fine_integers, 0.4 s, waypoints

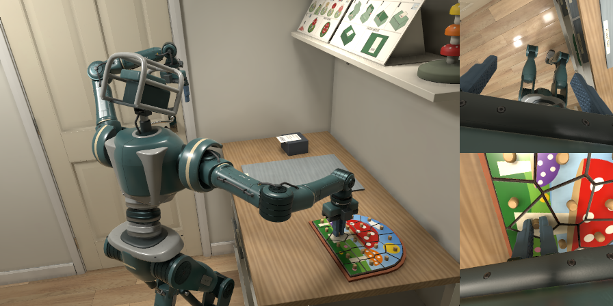R 223 -627 34, -1 -1 -100, 78 -62 0, 11. L 385 158 388, 0 0 -100, 0 -100 0, 110. Base. Camera -760 -851 834, 75 49 -44, 52 -85 -7
22338,-62710,3441,28287,13634,-148,1080,38547,15830,38837,31403,21,17,11000,0,0,0

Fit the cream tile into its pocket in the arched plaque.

22339,-62711,3341,28292,13639,-149,2480,38543,15806,38867,31407,21,10,11000,15,10,1
